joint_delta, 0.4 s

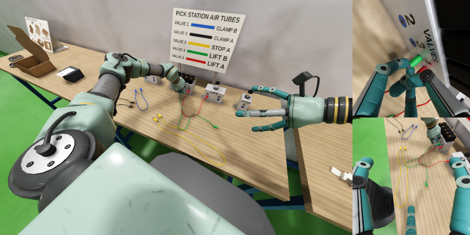R joints 60 34 -35 122 -116 95 -97, 436 -30 317, 9 81 -58, 83 -38 -40, 142, tips 0 -82 147, 71 41 147, -71 41 147. L joints 86 44 -114 66 -101 39 26, 689 368 51, 51 -9 -86, 86 19 48, 17, tips 0 -28 101, 9 -7 147, -8 -7 145. Torso joints 430. Base. Head 33 52. Camera 88 41 608, 52 33 -79, 54 -84 0

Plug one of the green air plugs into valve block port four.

R501501502506500501505500 L519513467542472477558483t500500500i487508492m514507491 B500500500
